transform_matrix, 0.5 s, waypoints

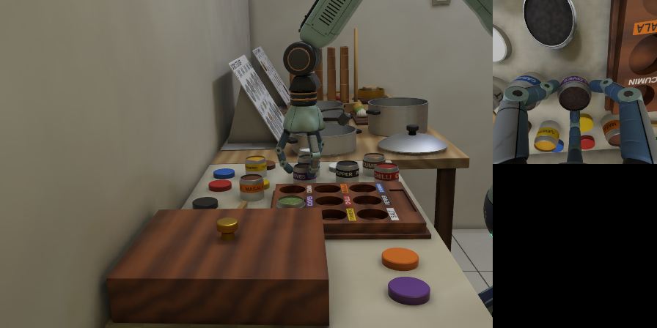R 433 -44 42, 1 0 -100, 50 87 1, 53, tips 0 -35 146, 29 17 146, -29 17 145. Base. Camera 299 1046 367, 23 -93 -27, -97 -23 -6
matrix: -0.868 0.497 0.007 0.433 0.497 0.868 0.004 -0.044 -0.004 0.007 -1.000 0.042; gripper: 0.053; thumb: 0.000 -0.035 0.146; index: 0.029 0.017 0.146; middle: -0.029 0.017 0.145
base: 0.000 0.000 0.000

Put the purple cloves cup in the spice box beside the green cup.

matrix: -0.868 0.497 0.008 0.433 0.497 0.868 0.004 -0.044 -0.005 0.007 -1.000 0.041; gripper: 0.032; thumb: 0.000 -0.006 0.134; index: -0.006 -0.003 0.126; middle: 0.005 -0.003 0.127
